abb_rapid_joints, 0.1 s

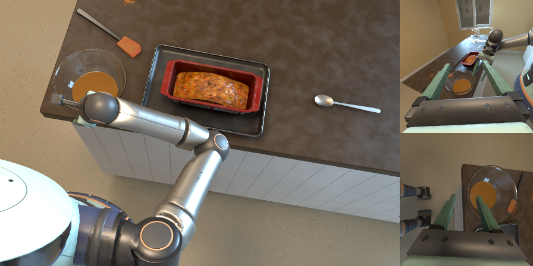R joints 66 19 -60 123 -117 92 3, 373 41 1042, 27 46 -84, 96 -12 24, 50. L joints 18 45 31 133 -67 78 -17, 347 202 1234, 44 -88 -16, -90 -44 -3, 80. Torso joints 376. Camera -8 -280 1995, 37 0 -93, 16 -99 6
T_ROB_R: MoveAbsJ [65.7,19.5,-59.7,122.9,-117.3,92.3,3.2], vmax, fine, tool0;
T_ROB_R: g_MoveTo 50.0;
T_ROB_L: MoveAbsJ [17.5,44.9,31.0,132.5,-66.8,78.3,-16.5], vmax, fine, tool0;
T_ROB_L: g_MoveTo 80.0;
Set_torso [376.4];

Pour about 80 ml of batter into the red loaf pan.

T_ROB_R: MoveAbsJ [65.0,18.7,-60.9,121.9,-118.9,91.1,2.9], vmax, fine, tool0;
